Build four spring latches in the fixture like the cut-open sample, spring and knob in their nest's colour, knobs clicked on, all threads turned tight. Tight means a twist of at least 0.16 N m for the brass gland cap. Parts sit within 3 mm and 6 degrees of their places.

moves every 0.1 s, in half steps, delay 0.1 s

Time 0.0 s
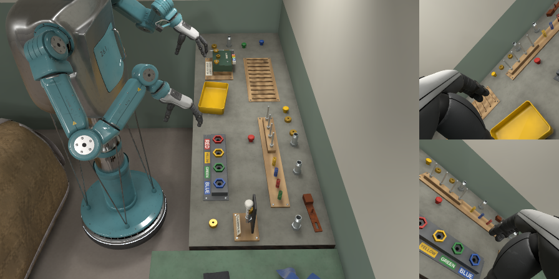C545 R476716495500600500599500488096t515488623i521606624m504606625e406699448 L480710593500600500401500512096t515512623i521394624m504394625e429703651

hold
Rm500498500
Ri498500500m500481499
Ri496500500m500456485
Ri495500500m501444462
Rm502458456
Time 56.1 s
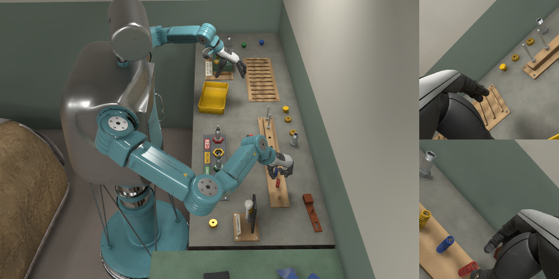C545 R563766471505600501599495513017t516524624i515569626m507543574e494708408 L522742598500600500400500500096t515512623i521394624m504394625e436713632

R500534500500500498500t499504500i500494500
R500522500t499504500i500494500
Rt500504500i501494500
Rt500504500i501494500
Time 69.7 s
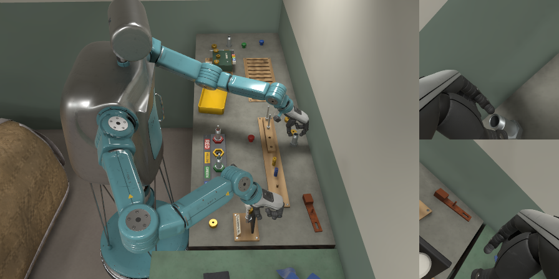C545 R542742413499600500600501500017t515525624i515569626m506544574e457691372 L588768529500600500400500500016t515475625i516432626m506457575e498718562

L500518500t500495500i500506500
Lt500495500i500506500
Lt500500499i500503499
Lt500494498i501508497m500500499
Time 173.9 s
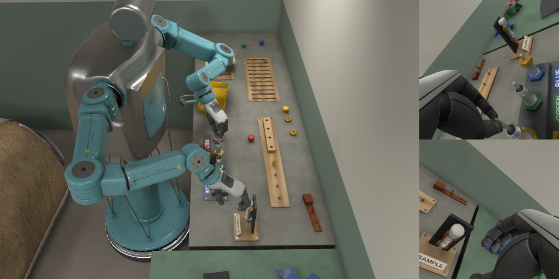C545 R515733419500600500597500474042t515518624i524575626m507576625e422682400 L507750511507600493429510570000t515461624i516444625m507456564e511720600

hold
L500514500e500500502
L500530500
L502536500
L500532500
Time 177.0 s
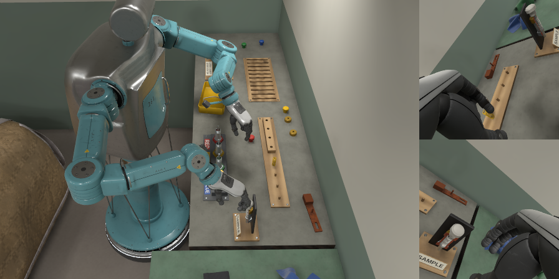C545 R515733419500600500597500474042t515518624i524575626m507576625e422682400 L531748506506600495425507565018t515476624i515429626m506457572e515714597

L597540478500494502500m500500502
L595542479e503496466
L591542479502496500500
L581542482502494500500
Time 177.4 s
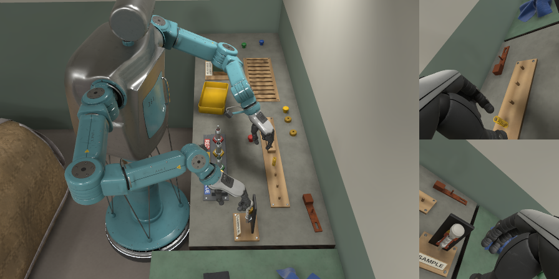C545 R515733419500600500597500474042t515518624i524575626m507576625e422682400 L551756501504600496422506563018t515476625i515429626m506457574e515714592

L559538485
L538534493
L518520497
hold
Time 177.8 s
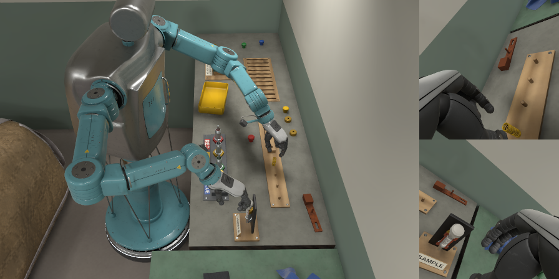C545 R515733419500600500597500474042t515518624i524575626m507576625e422682400 L562763499504600497421505561018t515476625i515429626m506457574e514714584

hold
hold
L500518502t501494500i500506500
L500534500
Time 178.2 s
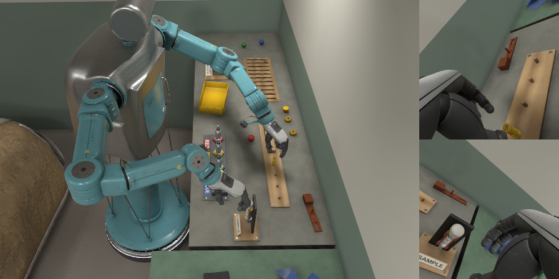C545 R515733419500600500597500474042t515518624i524575626m507576625e422682400 L563763499504600497421505561018t515476625i515429626m506457574e514714583

L500542500i500506500
L500536500t500495500i500506500
L500522500t500496500i501506500
Lt500496500i501506500
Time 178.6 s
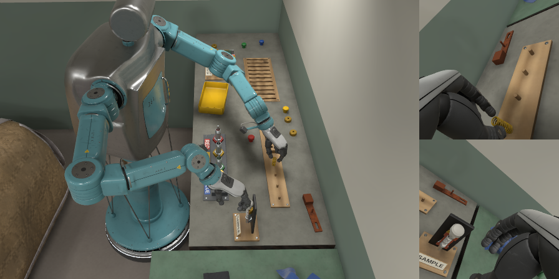C545 R515733419500600500597500474042t515518624i524575626m507576625e422682400 L563771499504600497421505561008t515469625i515437626m506457574e513717582

Lt500495500i501507500
Li500506500
Lt500498499i500503499
L500502500t500494498i501507497m500500499
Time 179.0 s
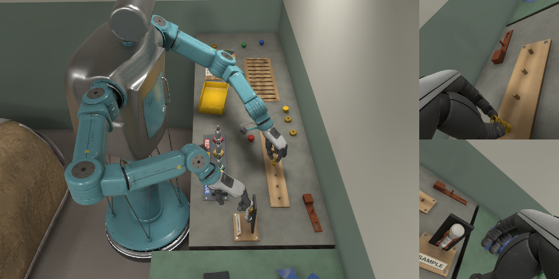C545 R515733419500600500597500474042t515518624i524575626m507576625e422682400 L563771499504600497421505561003t515467625i516442627m506457574e512718582

Lt501490496i502510495m500500497
Lt501489496
Lt501488497i502510497m500500497
L500488500m500500497
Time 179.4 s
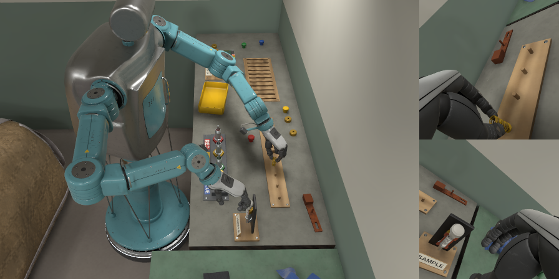C545 R515733419500600500597500474042t515518624i524575626m507576625e422682400 L563772499504600497421505561002t515466624i516443625m506457571e512718582

L500466500t501489497m500500497
L484446503500502500500i501511496m500500497e514478519
L455436510500506500500e515478537
L427438518500508500500m500500497e510484549
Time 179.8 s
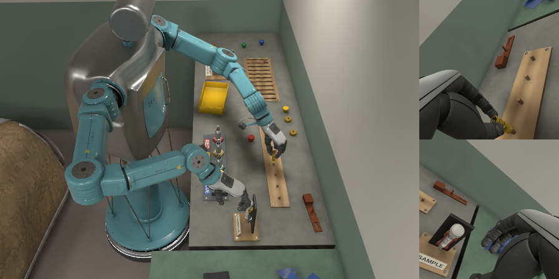C545 R515733419500600500597500474042t515518624i524575626m507576625e422682400 L560764499504600497421506562001t515466624i516442626m507457568e514716584

L409446521500512500500
L401454522500514500500
L395460522502514502500m500499497
L393464522502514502500
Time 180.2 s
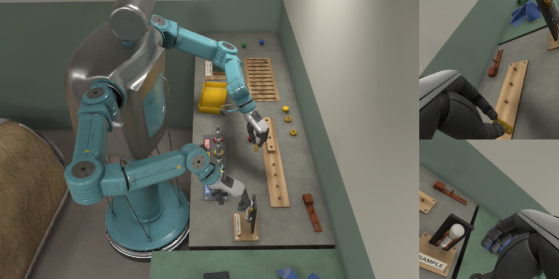C545 R515733419500600500597500474042t515518624i524575626m507576625e422682400 L542753503505600496427506568002t515466624i516443625m507457565e515714594

L392466525500514502500e500496528
L394468524500514502500
L397470522500514502500
L413474519502514502500
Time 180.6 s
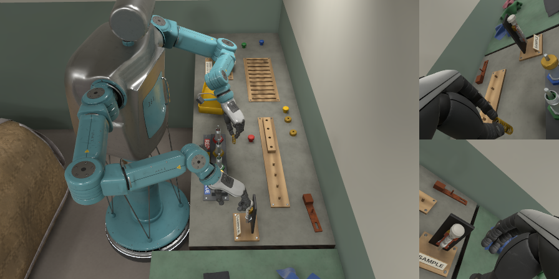C545 R515733419500600500597500474042t515518624i524575626m507576625e422682400 L520746508504600495434506575002t515466624i516443625m507455563e515713600

L433480515502510500500
L459488509500506500500
hold
L496500500
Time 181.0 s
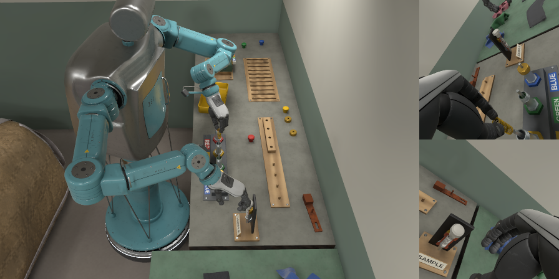C545 R515733419500600500597500474042t515518624i524575626m507576625e422682400 L508742511504600495439506579002t515466624i516443625m507455563e515714600

hold
hold
hold
L504504498500500504500
L506510498499500508500
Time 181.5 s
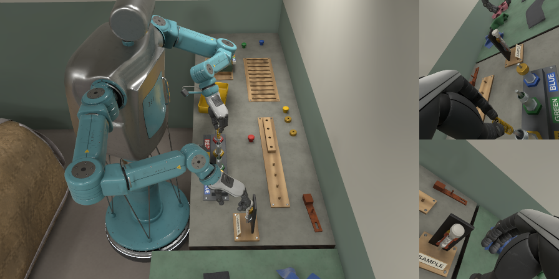C545 R515733419500600500597500474042t515518624i524575626m507576625e422682400 L507742511503600495439506579002t515466624i516443625m507455563e514714600

L504518498499500508500
L502526500
L502528500
L500528500
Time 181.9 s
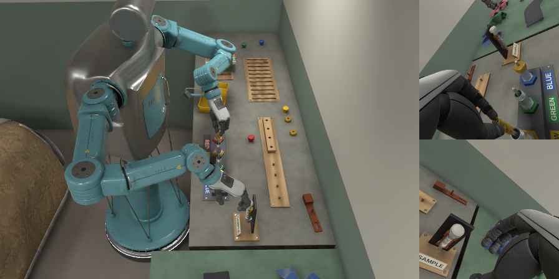C545 R515733419500600500597500474042t515518624i524575626m507576625e422682400 L508747511499600495439504579002t515466624i516443625m507455563e513716601

L500518500
hold
hold
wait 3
L498504500
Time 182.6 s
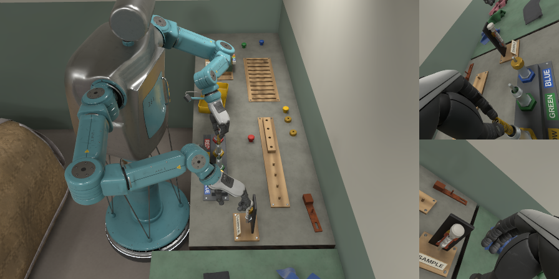C545 R515733419500600500597500474042t515518624i524575626m507576625e422682400 L508750511499600495439504579002t515466624i516443625m507455563e512718602

L498508500
L500510500
L500512500
L500512500e500498504
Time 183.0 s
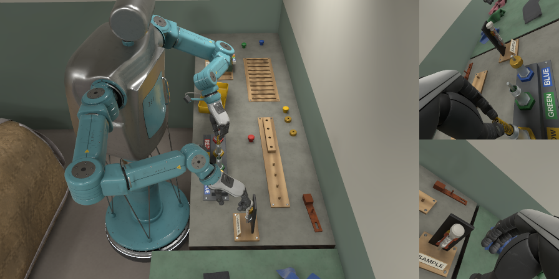C545 R515733419500600500597500474042t515518624i524575626m507576625e422682400 L508751511499600495439504579002t515466624i516443625m507455563e512718602

L500512500
L502510502
L500510500
L500510500
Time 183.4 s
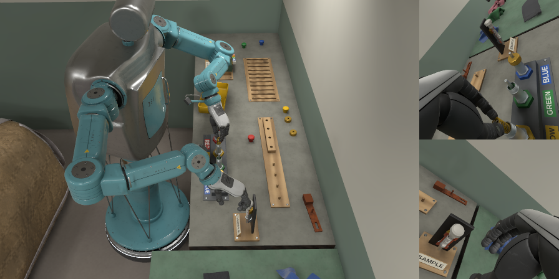C545 R515733419500600500597500474042t515518624i524575626m507576625e422682400 L508754511499600495439504579002t515466624i516443625m507455563e512718603

L498512500
L500512500
L500512500
L500512500
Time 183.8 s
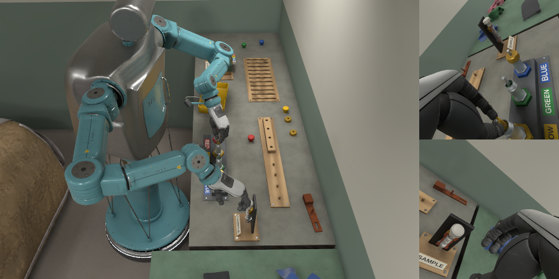C545 R515733419500600500597500474042t515518624i524575626m507576625e422682400 L508756511499600495439504579002t515466624i516443625m507455563e511720603

L500512500
L500508500
hold
Lt503489497i502510497
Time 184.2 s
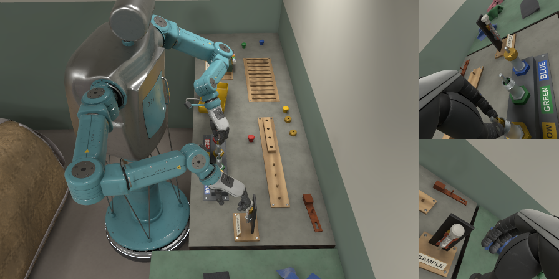C545 R515733419500600500597500474042t515518624i524575626m507576625e422682400 L508758511499600495439504579002t515466624i516443625m507455563e510721604

hold
hold
L500500500500498500500t500494498i500505498
L500500500500496500500t499500500i499500500
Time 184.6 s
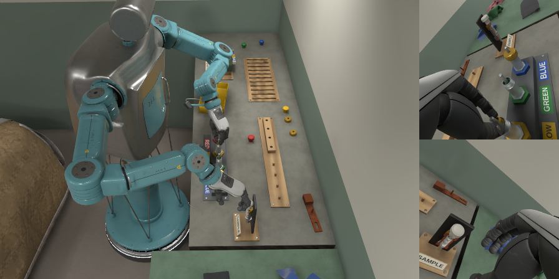C545 R515733419500600500597500474042t515518624i524575626m507576625e422682400 L508758511499600495438504579002t516466624i516442626m507455563e510721604

Lt499501500i500499500
L500496500t499502500i500499500
L500476500t500502500i500498500
L502456504t500503500
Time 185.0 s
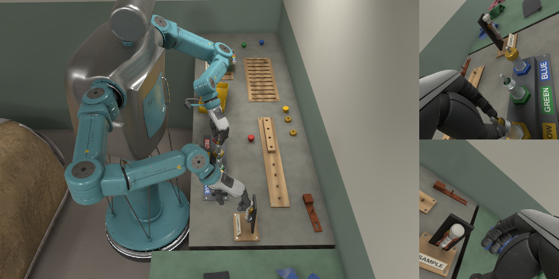C545 R515733419500600500597500474042t515518624i524575626m507576625e422682400 L508756511499600495437504578006t515468625i516440626m507455563e511720603

L516444523500494500500t500508500i499491500m500500503
L532446550502488502500t500506500m500501504
L548460574502484502500m500501508
L557476590502482502500e491464587
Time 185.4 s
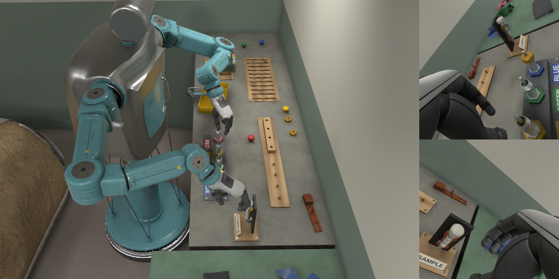C545 R515733419500600500597500474042t515518624i524575626m507576625e422682400 L512746518499600495433503574015t515474625i515433626m507456566e512716607

L562486597502478500500
L564490599502478500500m500500502
L564496599502478502500m500500502
L564498599504478502500
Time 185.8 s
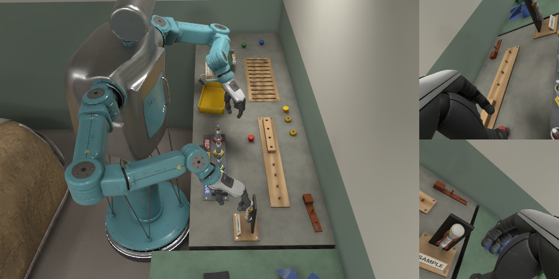C545 R515733419500600500597500474042t515518624i524575626m507576625e422682400 L525744538499600496423502563016t515475625i515431626m507457572e508709625

L562498599504478500500m499500502
L562498597502478500500
L564498599502478500500e459464559
L564498599502478500500
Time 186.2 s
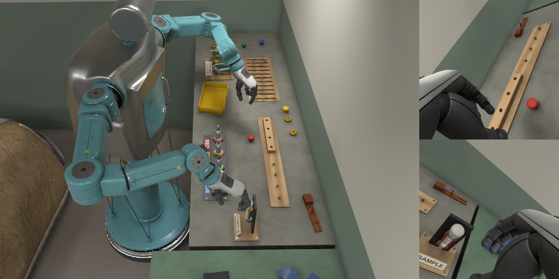C545 R515733419500600500597500474042t515518624i524575626m507576625e422682400 L538743558499600498414500550016t515475625i515431626m506457574e500704641

L564496599502476500500
L562498597502478500500
L562498595502478500500
L557498590502480500500
